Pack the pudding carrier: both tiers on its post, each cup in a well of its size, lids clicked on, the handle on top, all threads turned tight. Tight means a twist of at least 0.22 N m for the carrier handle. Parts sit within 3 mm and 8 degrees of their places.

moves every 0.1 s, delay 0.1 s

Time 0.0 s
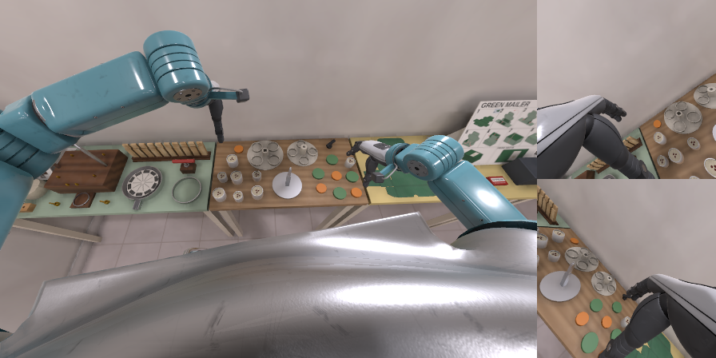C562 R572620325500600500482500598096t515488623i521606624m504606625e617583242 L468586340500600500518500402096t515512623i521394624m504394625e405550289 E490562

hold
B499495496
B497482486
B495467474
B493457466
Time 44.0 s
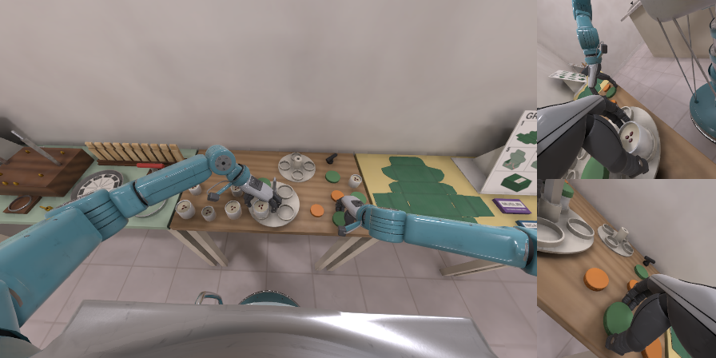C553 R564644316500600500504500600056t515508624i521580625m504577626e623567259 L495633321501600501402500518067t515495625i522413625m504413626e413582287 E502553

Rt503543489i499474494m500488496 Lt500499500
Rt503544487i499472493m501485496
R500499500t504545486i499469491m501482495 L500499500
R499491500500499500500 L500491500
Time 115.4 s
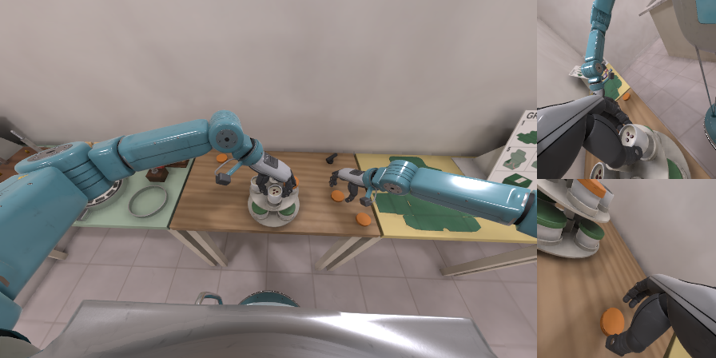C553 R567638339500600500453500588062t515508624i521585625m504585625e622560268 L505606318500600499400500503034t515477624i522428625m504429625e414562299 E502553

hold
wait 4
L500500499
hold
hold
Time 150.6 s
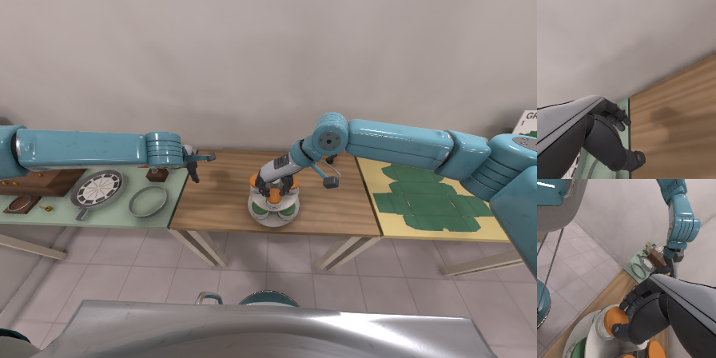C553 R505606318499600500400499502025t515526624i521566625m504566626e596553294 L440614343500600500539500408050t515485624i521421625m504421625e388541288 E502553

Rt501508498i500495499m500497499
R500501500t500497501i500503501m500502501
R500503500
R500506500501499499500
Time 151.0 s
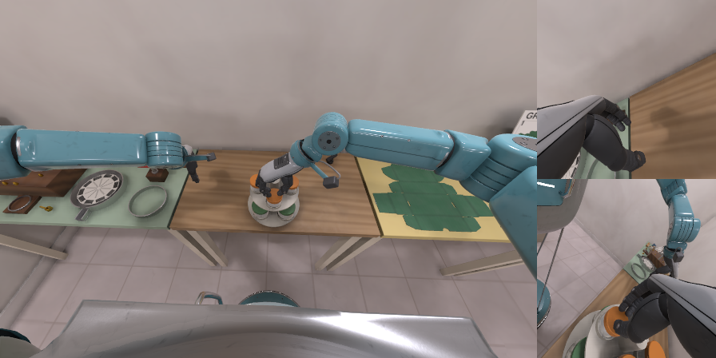C553 R505606318499600500400499502015t516532623i521562625m504564625e596553294 L440614343500600500539500408050t515485624i521421625m504421625e388541288 E502553

R501508500
R502510500500500500500e500500500
R503512500t499498501e501502499
R503513500i500502501m499501501
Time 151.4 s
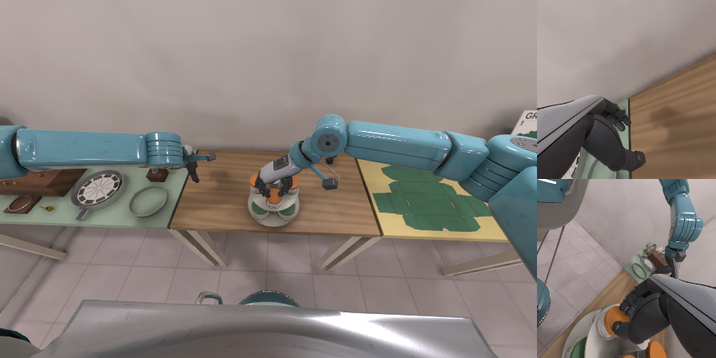C553 R505607318499600501400499501020t516529624i521564625m505564625e596553294 L440614343500600500539500408050t515485624i521421625m504421625e388541288 E502553

Rm499501501
Ri501503501m499501501
Rt499497501m500502501
Rt498497501m500502501
R502508500t498491501i500509501m500508501
R500501500t498490501i500510500m500509501
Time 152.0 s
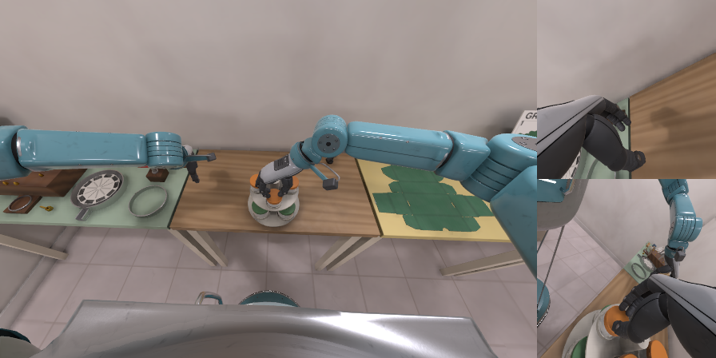C553 R505607318499600501400499501020t516530624i521565625m504565625e596553294 L440614343500600500539500408050t515485624i521421625m504421625e388541288 E502553

R500492501500501500500t498488501i500511500m500509501
R500483501500502500500i500505500m500506501
R507480507501505501500t501500500i500499500m500501500
R519485518501509502500t501503499i500496500m500497499
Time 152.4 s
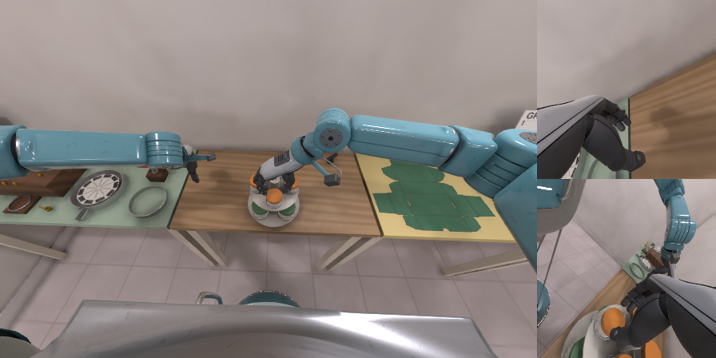C553 R505602318500600501400500504040t514519625i521574625m504574626e596551294 L440614343500600500539500408050t515485624i521421625m504421625e388541288 E502553

R529495529501512503500t501504499
R534505534501513503500
R535512536501513503500t500501500
R535513536501513502500e514504489
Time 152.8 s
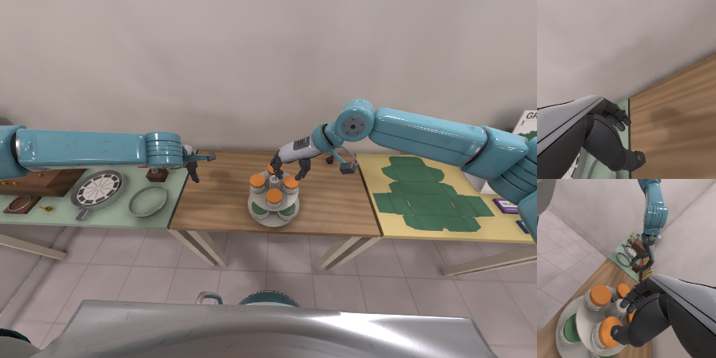C553 R518601331496600502402495521033t515523624i521571625m504571625e603551290 L440614343500600500539500408050t515485624i521421625m504421625e388541288 E502553

R536514536502514502500e511503491
R536513536502514503500
R536514536502513503500
R535514536502513502500
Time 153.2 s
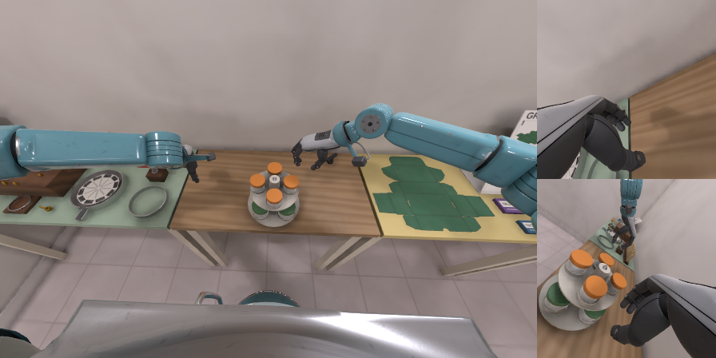C553 R535608348492599506410490542033t515523624i521570625m504571625e609554285 L440614343500600500539500408050t515485624i521421625m504421625e388541288 E502553

R535514536502514502500
R535513536502514503500
R536513536501513503500
R536514536501513502500
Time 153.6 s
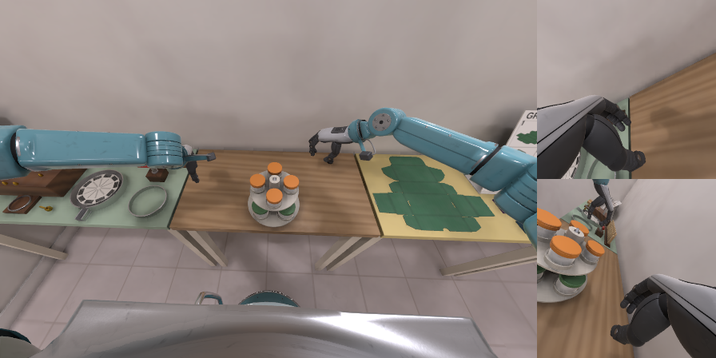C553 R548613362490599509419486557033t515523624i521570625m504571625e608557284 L440614343500600500539500408050t515485624i521421625m504421625e388541288 E502553

R535514536502513502500
R534514536502514502500
R531519532502513502500
R524527526502512502500
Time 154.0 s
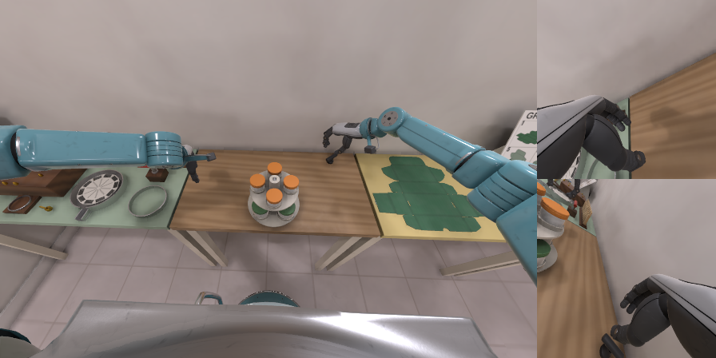C553 R563619378488598513432482571033t515523624i521570625m504571625e602561287 L440614343500600500539500408050t515485624i521421625m504421625e388541288 E502553

R515528516502510502500
R506520507501507501500
R501512502
R500508501501502500500
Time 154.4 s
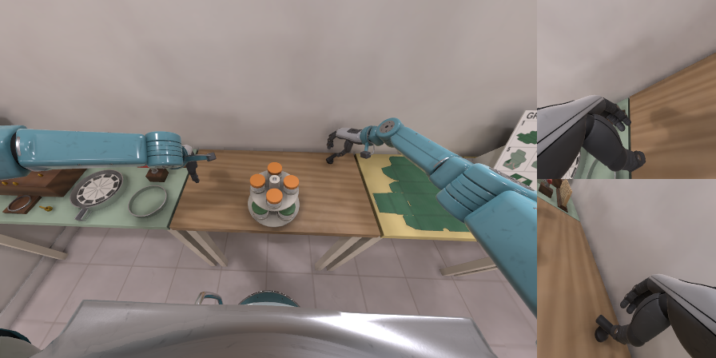C553 R569629383487598516442480579033t515523624i521570625m504571625e594567290 L440614343500600500539500408050t515485624i521421625m504421625e388541288 E502553

R500505501
R500503500
hold
hold
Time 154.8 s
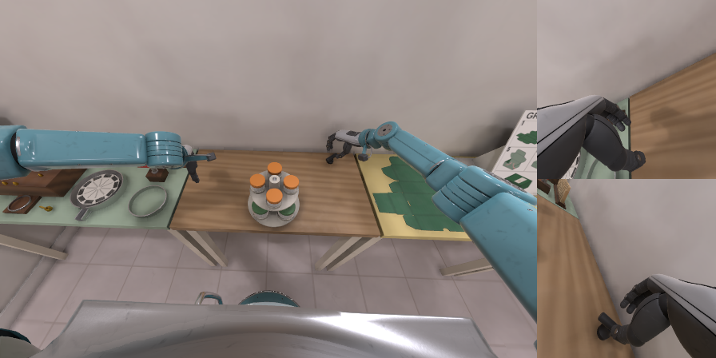C553 R569631383487598517443479580033t515523624i521570625m504571625e593568290 L440614343500600500539500408050t515485624i521421625m504421625e388541288 E502553

hold
R500505501500501499500
R499511501
R499515501
R499515501
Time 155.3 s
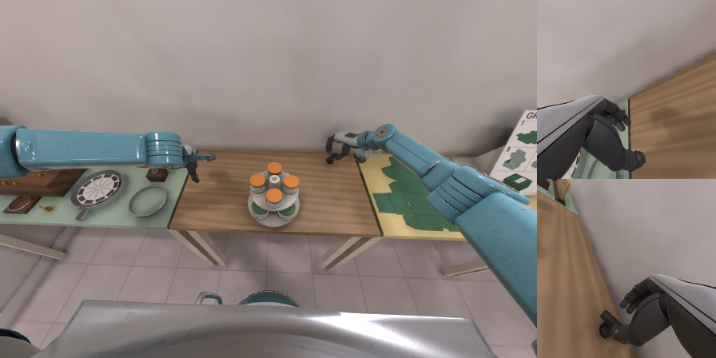C553 R568634384488598517444479580033t515523624i521570625m504571625e591569290 L440614343500600500539500408050t515485624i521421625m504421625e388541288 E502553

R500512500
R500508499
hold
R500501500
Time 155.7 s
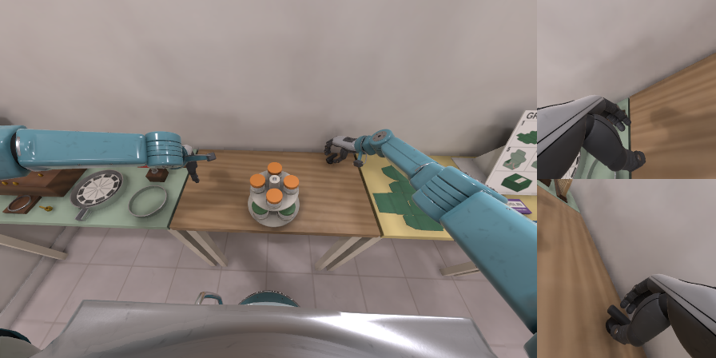C553 R568638384488598517444479580033t515523624i521570625m504571625e586570292 L440614343500600500539500408050t515485624i521421625m504421625e388541288 E502553

hold
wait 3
Rt500504500i500495500m500496500 Lt500495500i500505500m500505500
Lt500490500i500510500m500510500
Rt500504500i500495500m500496500 Lt500495500i500503500m500501500
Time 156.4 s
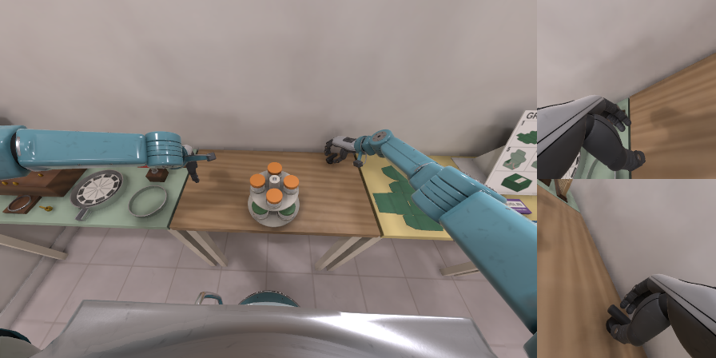C553 R568638384488598517444479580029t515525624i521568625m504569625e585570292 L440614343500600500539500408045t515483624i521423625m504423625e388541288 E502553

Rt500504500i500495500m500496500 Lt499500500i500501500m500501500
Rt500504500i500495500m500496500 Lt500497500i500503500m500503500
Rt500504500i500495500m500496500 Lm500503500
Rt500504500i500495500m500496500 Lt501488498i499508499m500504499
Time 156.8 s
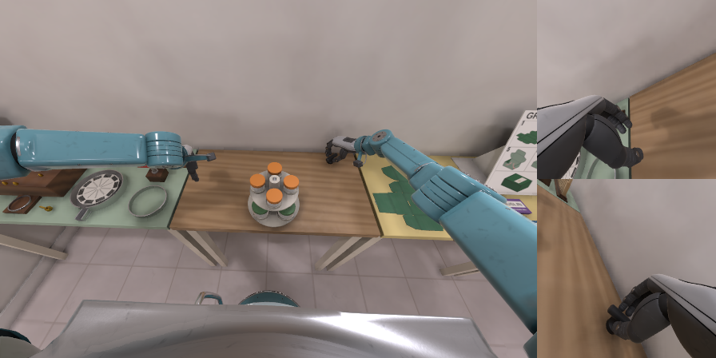C553 R568638384488598517444479580019t515529624i521562625m504564625e585570292 L440614343500600500539500408036t515479624i521428625m504428625e388541288 E502553

Rt500504500i500495500m500496500 Lt500498500i500502500m500502500
Rt500499500i500499500m500495500 Lt500495499i500503500m500503500
Rm500495500 Lt499504501i500498501m500501501
Rt500504499i499496499m500500499
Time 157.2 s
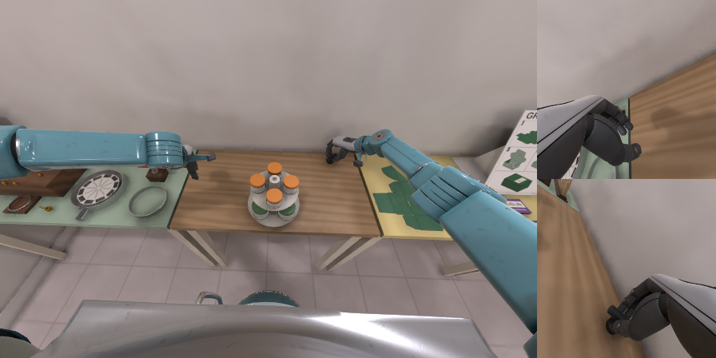C553 R568638384488598517444479580014t515530625i521559626m504560625e585570292 L440614343500600500539500408025t516472624i521433625m504431625e388541288 E502553

Rt501513497i499491498m500499499 Li500498500
R500501500t501519494i499488496m500498498
Rt502520494i499487495m500495498
R500495500i499486495 L503501499501501498500
